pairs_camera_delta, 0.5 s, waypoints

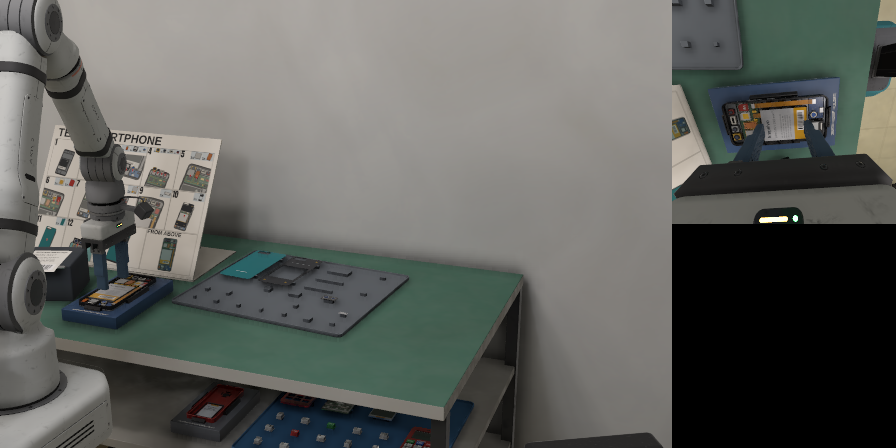R -422 101 1858, 1 95 31, -37 29 -88, 55. Base. Camera 1539, -1 -95 -31

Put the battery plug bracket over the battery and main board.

position x=+199 y=-2 z=-28 rotation rx=-0.1 ry=+2.3 rz=+1.1 grip=-40 | base forward=+0 left=+0 turn_left=+0.0
